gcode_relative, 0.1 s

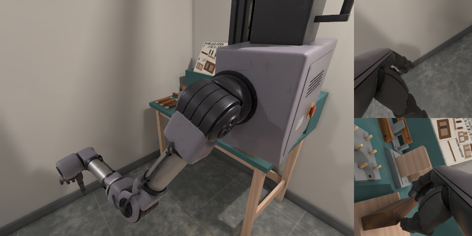R 586 -440 107, -34 -43 -84, 47 -85 25, 42, tips 15 19 124, 23 76 125, 5 76 125, -13 76 122, -34 77 109. L 593 425 29, 0 0 -100, -100 0 0, 96, tips 15 12 123, 26 -105 124, 5 -106 125, -16 -106 122, -40 -102 103. Base. Camera -154 489 669, 65 -60 -47, -70 -72 -4

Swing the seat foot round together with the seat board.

T1 G91 G1 X0.9 Y3.4 Z-3.4 A-1.5 B1.9 C2.6 S43.4
